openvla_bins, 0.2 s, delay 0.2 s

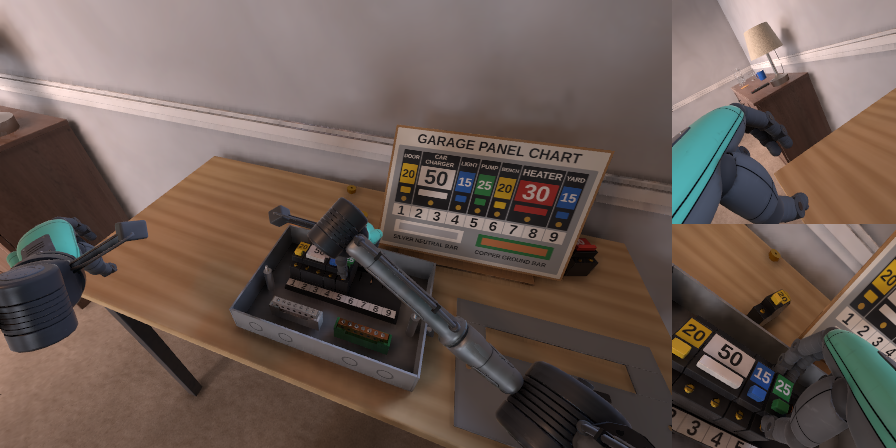R 26 76 591, 0 73 69, 35 -64 68, 38, tips 15 17 124, 24 70 125, 7 71 125, -10 43 56, -22 41 51. L -386 47 472, -20 27 94, 69 72 -6, 48, tips 15 -15 124, 24 -78 125, 6 -78 125, -10 -40 66, -21 -39 60. Base. Camera 533, 1 -73 -68

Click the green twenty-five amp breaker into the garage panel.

128 133 133 128 128 128 63 129 135 125 127 124 127 128 124 127 128 128 128 128 128 128 128 128 128 128 128 128 127 128 128 128 128 128 128 128 128 128 128 128 128 128 128 128 128 128 128
